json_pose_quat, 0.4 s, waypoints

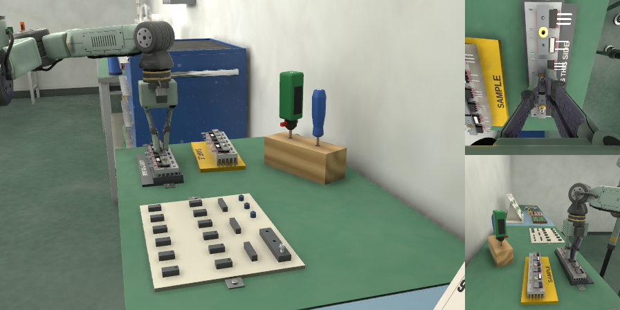R 563 148 822, 0 0 -100, -100 -4 0, 8. Base. Camera 499 -941 1130, 20 93 -30, 98 -22 -1
{"arm": {"position": [0.563, 0.148, 0.822], "rotation": [0.001, 0.720, -0.694, -0.001], "gripper": 0.008}, "base": [0.000, 0.000, 0.000]}

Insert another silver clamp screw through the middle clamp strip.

{"arm": {"rotation": [0.001, 0.720, -0.694, 0.000], "gripper": 0.023}}
